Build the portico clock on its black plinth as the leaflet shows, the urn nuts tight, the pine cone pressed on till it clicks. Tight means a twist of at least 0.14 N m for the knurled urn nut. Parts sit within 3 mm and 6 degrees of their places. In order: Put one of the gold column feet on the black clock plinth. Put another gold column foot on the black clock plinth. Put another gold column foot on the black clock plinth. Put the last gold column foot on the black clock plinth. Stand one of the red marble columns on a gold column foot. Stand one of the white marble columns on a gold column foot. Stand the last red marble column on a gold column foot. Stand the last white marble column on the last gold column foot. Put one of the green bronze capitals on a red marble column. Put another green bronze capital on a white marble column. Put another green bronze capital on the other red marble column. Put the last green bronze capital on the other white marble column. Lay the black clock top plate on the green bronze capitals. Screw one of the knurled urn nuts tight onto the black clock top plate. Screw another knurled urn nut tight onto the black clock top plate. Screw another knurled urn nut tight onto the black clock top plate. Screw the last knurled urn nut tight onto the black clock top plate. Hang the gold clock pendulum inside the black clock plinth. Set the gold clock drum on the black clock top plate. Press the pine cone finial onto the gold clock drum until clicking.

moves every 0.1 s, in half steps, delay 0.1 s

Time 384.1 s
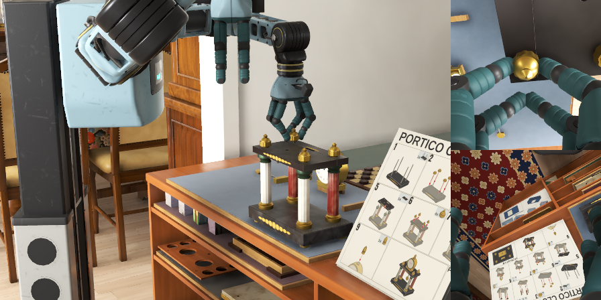C515 R501546555500600500502500600112t519434631i519566631m481566631r481434631e470520491 L536600667499600500402499482018t519517630i519483631m481494627r481506627e493538729

L516500495500628500500
L515498492500626500500
L513498489498616499500
L510498490498598499500
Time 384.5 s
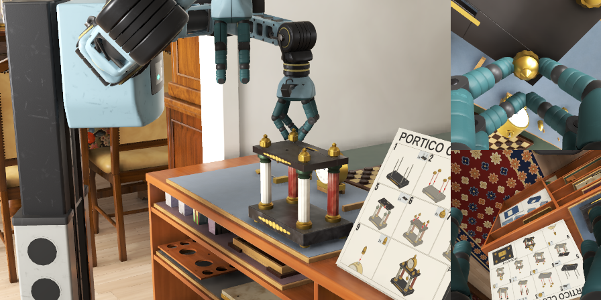C515 R501546555500600500502500600112t519434631i519566631m481566631r481434631e470520491 L539600666499600500416499555018t519517630i519483631m481494627r481506627e495538728

L505498491500564500500
L501498494501532498500
hold
hold
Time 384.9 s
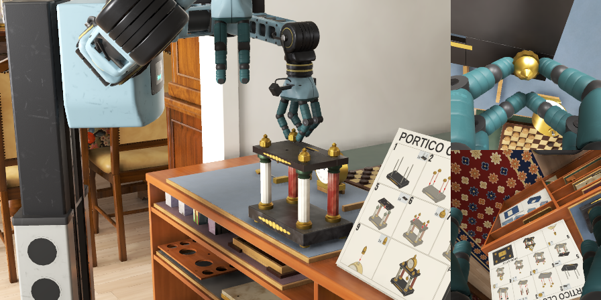C515 R501546555500600500502500600112t519434631i519566631m481566631r481434631e470520491 L540600665500600501435500576018t519517630i519483631m481494627r481506627e496538727

hold
L497500501500496500500t500489496i500519491m500509495r500491495
L497500501500486500500t500496499i500507498m500503499r500497499
L494498503500460500500t500501500i500499500m500499500r500501500e498492504
L489498508500432500500t500503500i500497500m500497500r500503500
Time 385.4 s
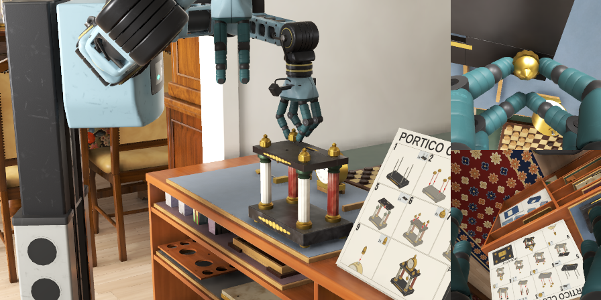C515 R500546555500600500502500600112t519434631i519566631m481566631r481434631e470520491 L540600665500600501431500573019t518518630i519483631m481494627r481506627e496538727

L484500509500404500500t500504500i500495500m500495500r500505500
L480500507500384500500t500506500i500493500m500488502r500512502
L478500504500372500500t500506500i500494500m500487503r500513503
L477498501500368500500t500502500i500497500m500488503r500511503
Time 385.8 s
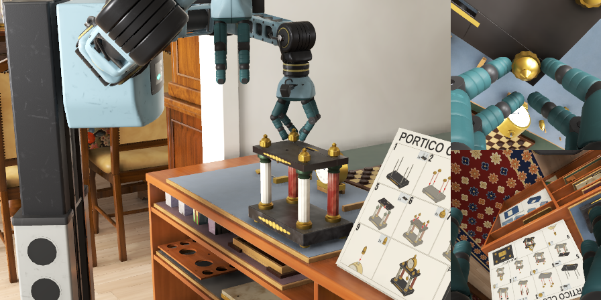C515 R500546555500600500502500600112t519434631i519566631m481566631r481434631e470520491 L537600666500600501402500522030t518523631i519477631m481487628r481514628e494538729

L479498498498368499500r500507502e493498505
L479498493498368499500i500501500m500495501r500504501
L481498490500368500500r500503501
L483500486500368500500
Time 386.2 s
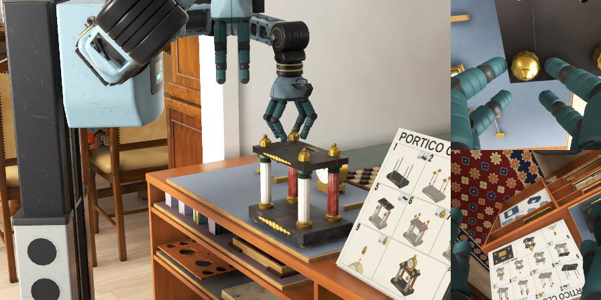C515 R500546555500600500502500600112t519434631i519566631m481566631r481434631e470520491 L534600666500600500417500444033t518524630i519476631m481477630r481522631e493538730

L487500482500368500500
L490500481500368500500e510502494
L494498481500368500500t500500501e515498490
L497498480500368500500e515500490
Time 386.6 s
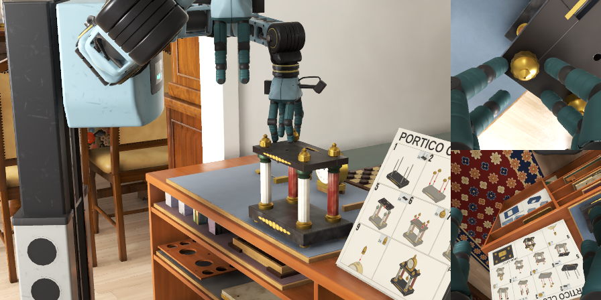C515 R501546555500600500502500600112t519434631i519566631m481566631r481434631e470520491 L532600663500600500484500401032t518524631i519476631m481476631r481524631e494539728

L502498479500368500500e518500487
L506498481500368500500e520498484
L511500483500368500500
L514498487500368500500
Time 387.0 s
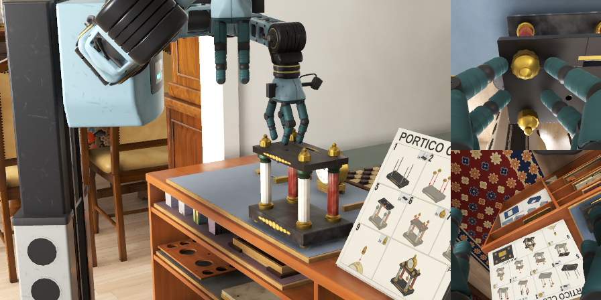C515 R500546555500600500502500600112t519434631i519566631m481566631r481434631e470520491 L533600659500600500561500421032t518524631i519476631m481476631r481524631e497539726

L515498490500368500500
L517498493501368498500
L517500498501368498500
L520500502501368498500
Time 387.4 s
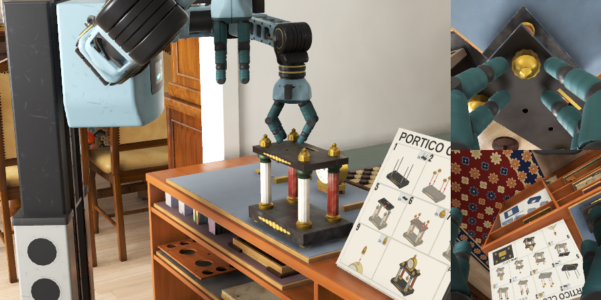C515 R500546555500600500502500600112t519434631i519566631m481566631r481434631e470520491 L536600657500600500599500490032t518524631i519476631m481476631r481524631e500540724

L518500505498368499500e505498496
L518498510498368499500
L515498515500368500500
L511498517500368500500
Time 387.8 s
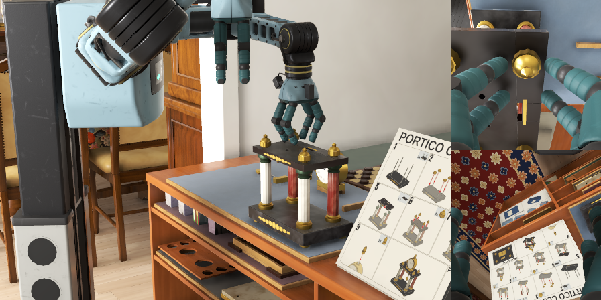C515 R501547555500600500502500600112t519434631i519566631m481566631r481434631e470520491 L539600658500600500576500565032t518524631i519476631m481476631r481524631e500540724

L507500520500368500500
L503500520500370500500
L499498518500382500500e492498507
L498498517500400500500e492494507
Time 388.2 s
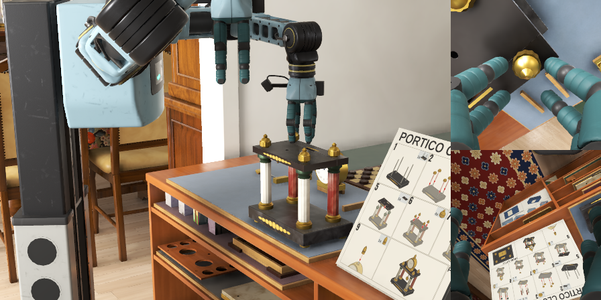C515 R500546555500600500502500600112t519434631i519566631m481566631r481434631e470520491 L541600662500600500505500600032t518524631i519476631m481476631r481524631e498540725

L496498512500436500500
L497500505500468500500
hold
hold
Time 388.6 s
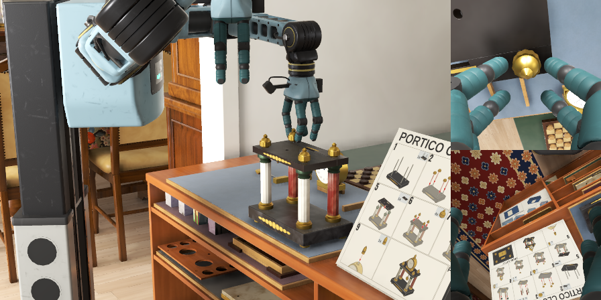C515 R500546555500600500502500600112t519434631i519566631m481566631r481434631e470520491 L541600663500600500468500595032t518524631i519476631m481476631r481524631e497540726

hold
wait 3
L496500503
hold
hold
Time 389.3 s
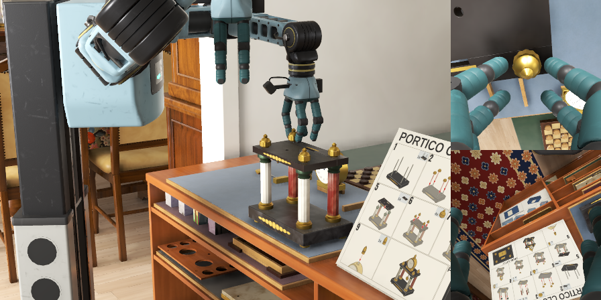C515 R501546555500600500502500600112t519434631i519566631m481566631r481434631e470520491 L541600664500600500468500595032t518524631i519476631m481476631r481524631e497540726

hold
L498498499t500494500i500504501m500505501r500495500
Lm500509501
Lt500494500i500505500m500504500r500494500
Lt500494500i500506500m500506500r500494500
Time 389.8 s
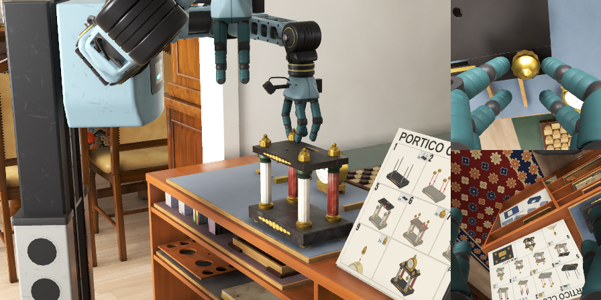C515 R500546555500600500502500600112t519434631i519566631m481566631r481434631e470520491 L541600664500600500468500595025t518520632i519479632m481481631r481520631e497540726

Lt500496499i500505499m500504499r500496499
Lt500487495i500519493m500518493r500483493
L498500499500506500500t500479490i500531484m500529485r500473485
L498500495500532500500
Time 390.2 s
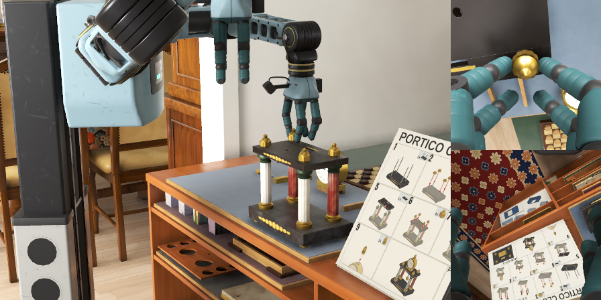C515 R500546555500600500502500600112t519434631i519566631m481566631r481434631e470520491 L541600664500600500468500595020t518517631i519482631m481491629r481510629e497540726

L499498490501564498500i500529486m500516491r500484492
L498498483501596498500t500483493i500526488m500513493r500487494
L495498479500618500500i500525488r500488494
L491498479500628500500t500484494i500524489m500512494r500488494
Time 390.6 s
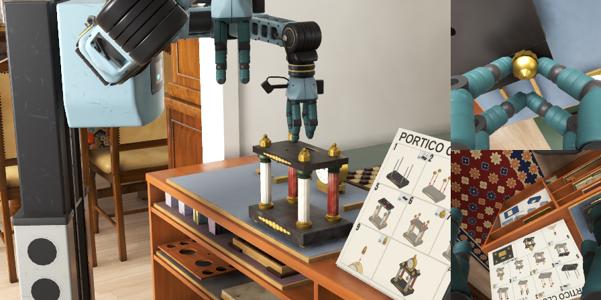C515 R501546555500600500502500600112t519434631i519566631m481566631r481434631e470520491 L541600662500600500510500600018t518516631i519482631m481495627r481506627e499540725

L488498480500632500500t500485494i500523490m500511495r500489495
L484498483500632500500m500510495r500490495e508492493
L481498485500632500500t500486495i500522491r500491496
L478498490500632500500i500521491m500509495
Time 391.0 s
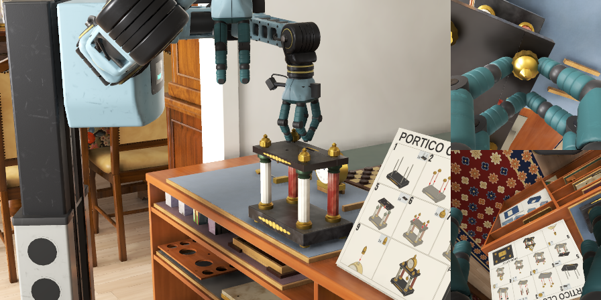C515 R501546555500600500502500600112t519434631i519566631m481566631r481434631e470520491 L539600658500600500579500562018t519517631i519482631m481495627r481506627e500539724

L476498494500632500500t500487495i500520492m500508496r500492496
L476498498500632500500
L476498503500634500500i500519493m500507497r500493497
L477498508500634500500t500487496
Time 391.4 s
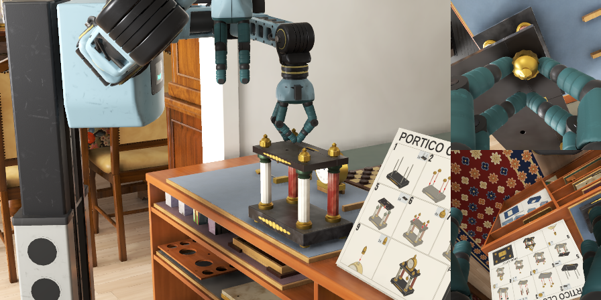C515 R501546555500600500502500600112t519434631i519566631m481566631r481434631e470520491 L536600657500600500599500485019t519517631i519482631m481495627r481506627e499540725

L478498511500632500500t500488496i500518493r500494497e486492513
L481498515500632500500m500506497
L485498519500632500500i500517494r500495498
L489500521500634500500t499489496i500516494m500505498r500496498
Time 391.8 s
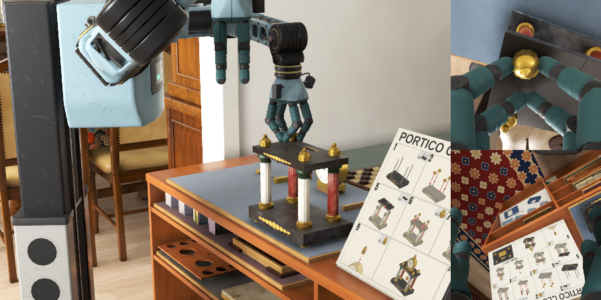C515 R501546555500600500502500600112t519434631i519566631m481566631r481434631e470520491 L532600659500600500556500417019t519517631i519482631m481495628r481507628e496539727

L493500521500632500500m500504498
L498498521500632500500t499490496i501515494r500497498
L502498522500632500500i501515494e488494509
L506498519501634498500t500490497r500497499e493492505
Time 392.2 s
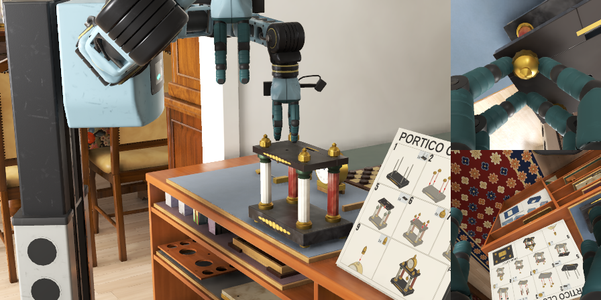C515 R500546555500600500502500600112t519434631i519566631m481566631r481434631e470520491 L532600663499600500478499402019t519517631i519482631m481495628r481507628e493539729

L510498519501634498500t500489496i501517494m500505498r500495498e496490503
L512498516500634500500t500487496i501519493m500507497r500493497
L517498511500632500500t500488496i501519493
L519500508500632500500i501518493m500506497
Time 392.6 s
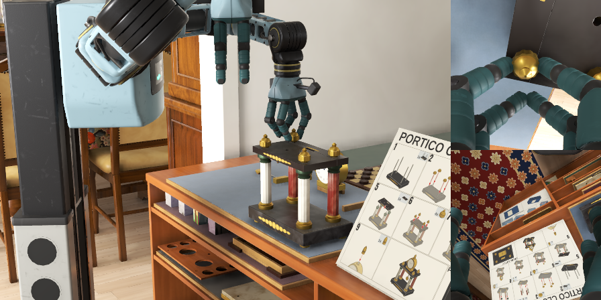C515 R500546555500600500502500600112t519434631i519566631m481566631r481434631e470520491 L534600666500600500414500450019t519517631i519482631m481495628r481507628e492538730

L519500503500632500500t500489496i501517493m500505498r500495498
L519498499500634500500t500490496i501516494m500504498r500496498
L519498494500632500500i501515494m500503498
L515498492501620498500t499491497i501515495r500497499e515496490
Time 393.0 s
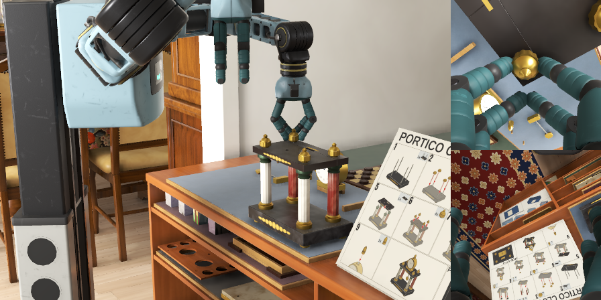C515 R501546555500600500502500600112t519434631i519566631m481566631r481434631e470520491 L538600667499600500404499529019t519517631i519482631m481495628r481507628e494538728

L512498491501602498500i501515495e514492491
L506498494500566500500t499489496i501517493m500505498r500495498
hold
hold
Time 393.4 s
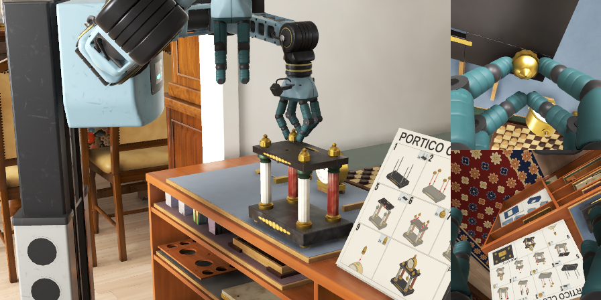C515 R500546555500600500502500600112t519434631i519566631m481566631r481434631e470520491 L540600665500600500434499575019t518517631i519482631m481495628r481507628e496537727

hold
hold
L497498501498496499500t500495498i501509497m500502499r500498499
L497498501500488500500t500501500i500501500m500500499r500499500
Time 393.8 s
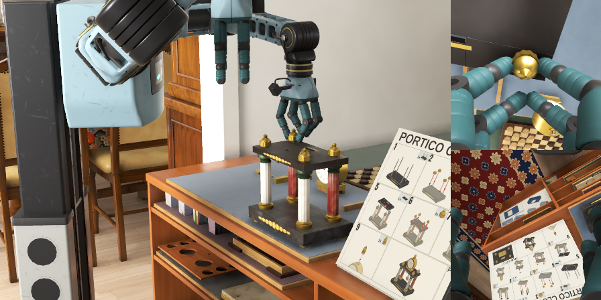C515 R500546555500600500502500600112t519434631i519566631m481566631r481434631e470520491 L540600665500600500435500576019t518517631i519482631m481495628r481507628e496537727

L494498503500462500500t500502500i500498500m500498500r500502500
L489500508500432500500t500504500i500496500m500496500r500504500
L484500509500402500500t500507499i500493499m500488501r500511501
L480500507500384500500t500507499i500493499m500486502r500512502
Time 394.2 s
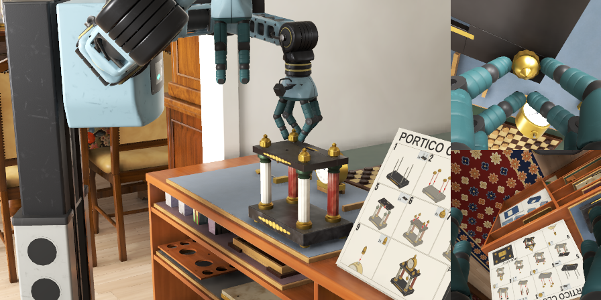C515 R501546555500600500502500600112t519434631i519566631m481566631r481434631e470520491 L538600666500600500412500548028t518522631i519478631m481490628r481511628e495538728

L478498504500374500500t500503500i500497500m500487503r500511503
L477498501500370500500t500499500r500508502
L477500497500368500500i500502500m500495501e494494506
L479500493500368500500e497494501
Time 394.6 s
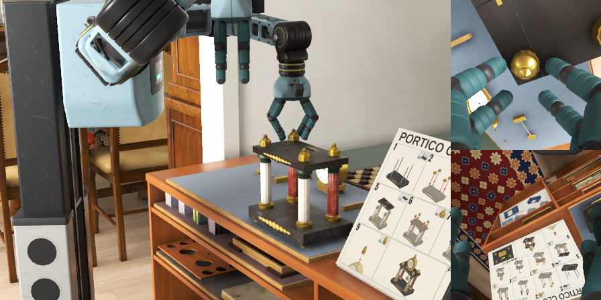C515 R500546555500600500502500600112t519434631i519566631m481566631r481434631e470520491 L535600666500600500404500472034t518524631i519475631m481478631r481522631e493538730

L481498490500368500500i500501500m500498500
L483498486500368500500r500501500
L486500483500368500500
L490500481500368500500
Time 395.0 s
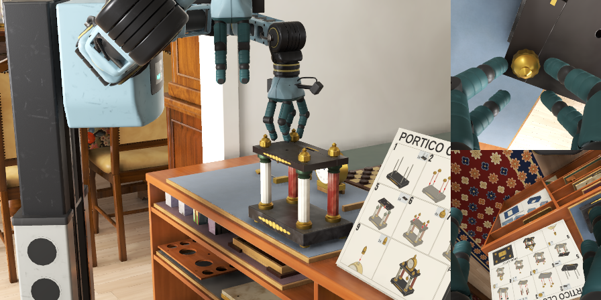C515 R500546555500600500502500600112t519434631i519566631m481566631r481434631e470520491 L532600664500600500455500411032t518524631i519476631m481476631r481523631e493538729

L495500479500368500500
L498498478500368500500e517498489
L502498479500368500500
L506498481500368500500
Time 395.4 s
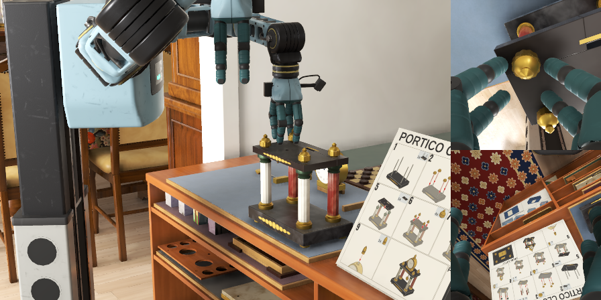C515 R500547555500600500502500600112t519434631i519566631m481566631r481434631e470520491 L532600660500600500534500406032t518524631i519476631m481476631r481524631e496539727

L511500483500366500500
L514500487500368500500
L516500491500368500500
L517500493501368498500e512500491
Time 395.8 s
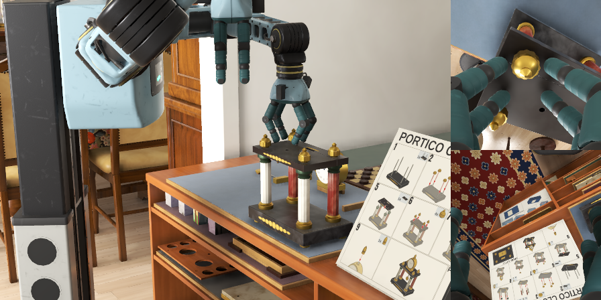C515 R501546555500600500502500600112t519434631i519566631m481566631r481434631e470520491 L535600658499600500592500460032t518524631i519476631m481476631r481524631e499540725

L517498498501368498500e508498493
L518498501500368500500e509498491
L517500507500368500500e505500496
L517500511500368500500
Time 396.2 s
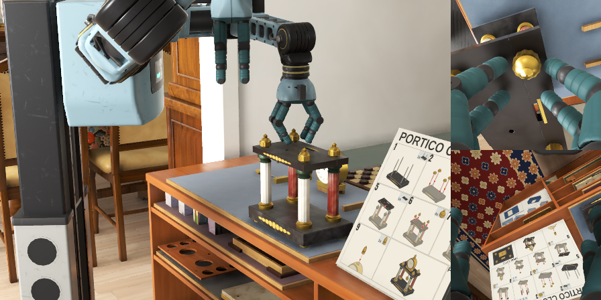C515 R500547555500600500502500600112t519434631i519566631m481566631r481434631e470520491 L538600658500600500592500540032t518524631i519476631m481476631r481524631e500540724

L515498515500368500500
L511498517500368500500
L507500520501368498500
L503500520501370498500
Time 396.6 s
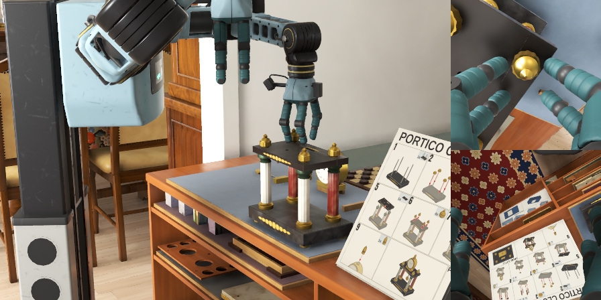C515 R501546555500600500502500600112t519434631i519566631m481566631r481434631e470520491 L541600661500600500534500594032t518524631i519476631m481476631r481524631e499540725

L501498519500382500500e491496509
L498498517500400500500
L497498510500436500500
L497500505500468500500
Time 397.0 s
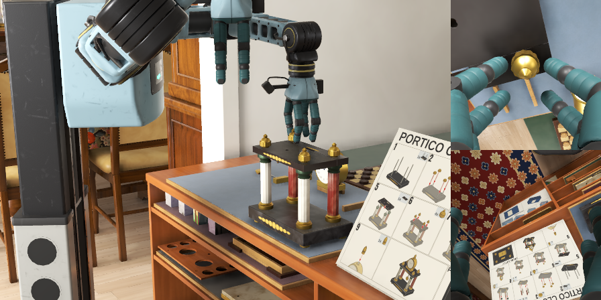C515 R500546555500600500502500600112t519434631i519566631m481566631r481434631e470520491 L541600663500600500472500596032t518524631i519476631m481476631r481524631e497540726

L497500501
hold
hold
Lt500495500i500505500m500505500r500496500
Lt500491500m500509500
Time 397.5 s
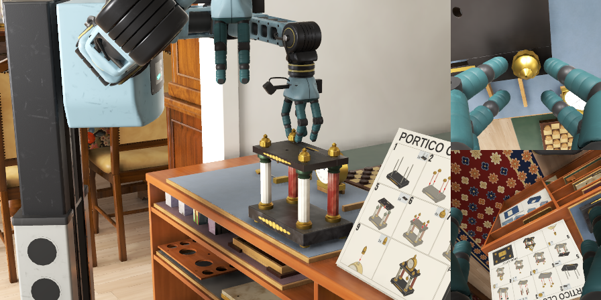C515 R501546555500600500502500600112t519434631i519566631m481566631r481434631e470520491 L541600664500600500468500595031t518523631i519476631m481477631r481523631e497540726

Lt500496500i500505500m500504500r500496500
Lt500496500i500505500m500504500r500496500
Lt500501500i500505500m500503500r500496500
Li500501500r500496500
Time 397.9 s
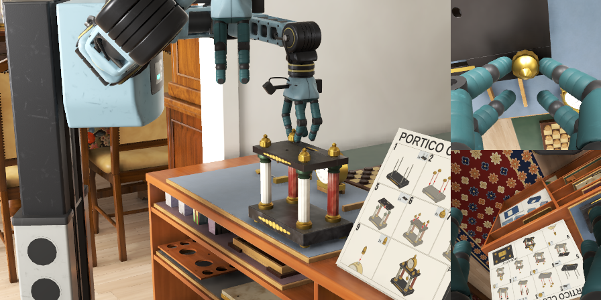C515 R500546555500600500502500600112t519434631i519566631m481566631r481434631e470520491 L541600664500600500468500595022t518519631i519481632m481483631r481518631e497540726

Lt500494498i500509497m500507498r500493498
Lt500481492i500527487m500524488r500476488
Lt500471485i500540474m500536476r500464476
Li500540473m500531478r500468478
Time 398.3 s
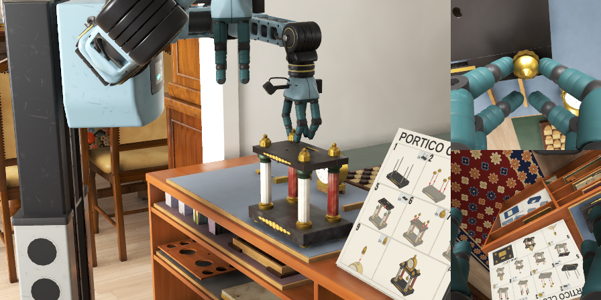C515 R501546555500600500502500600112t519434631i519566631m481566631r481434631e470520491 L541600664500600500468500595018t518517630i519483631m481495626r481506626e497540726

L498498499500506500500t500474487i500538476m500524484r500476484
L498498495500532500500t501476489i500537478m500522486r500478486
L499498490500564500500i500536479
L497498485500596500500t500477489i500535479m500521487r500479487
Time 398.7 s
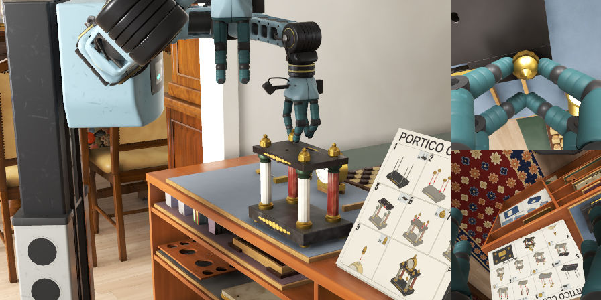C515 R501546555500600500502500600112t519434631i519566631m481566631r481434631e470520491 L541600663500600500485500599017t519516630i519483631m481496626r481506626e498540726

L494498481500618500500t500478490i500534481m500520488r500480488
L491498479500628500500m500519488r500481488
L487498482500632500500i500533482r500481489e508496493
L483498484500634500500t500479491m500518489e508490493
